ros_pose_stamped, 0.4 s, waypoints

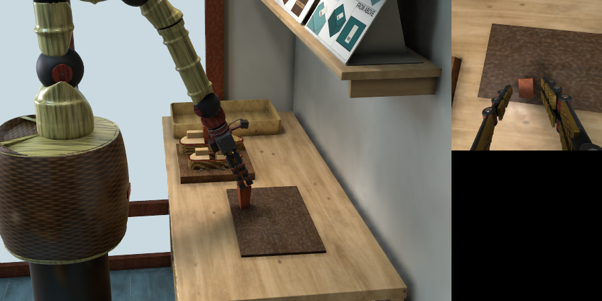R 543 158 121, 39 10 -92, 24 -97 0, 57. Camera 461 -1764 1006, 2 92 -38, 100 -2 0
pose: {position: {x: 0.5432, y: 0.1577, z: 0.1210}, orientation: {x: -0.972, y: -0.116, z: -0.202, w: 0.025}}
gripper: {position: 0.0572}

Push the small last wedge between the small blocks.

pose: {position: {x: 0.5465, y: 0.1585, z: 0.0922}, orientation: {x: -0.972, y: -0.118, z: -0.203, w: 0.025}}
gripper: {position: 0.0517}
